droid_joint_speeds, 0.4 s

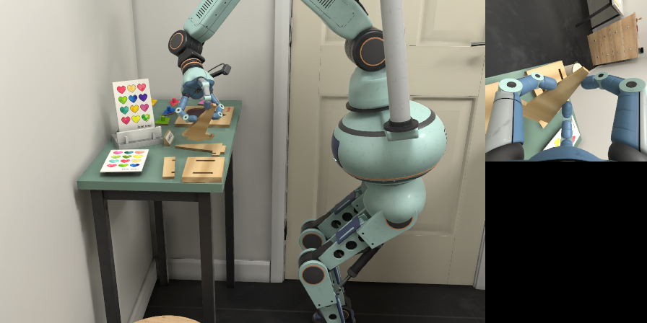R joints -10 32 99 54 72 -80, 391 274 132, -36 74 -57, 65 64 41, 44, tips 0 -25 134, 27 17 133, -27 18 133. Torso joints 220. Camera 124 1626 586, 12 -91 -39, -99 -12 -1

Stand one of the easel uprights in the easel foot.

[-0.03, 0.14, 0.06, 0.60, 0.18, 0.09, 0.72, 0.000, 0.000, 0.000, 0.000, 0.000, 0.000, 0.000, 0.000, 0.000, 0.000]
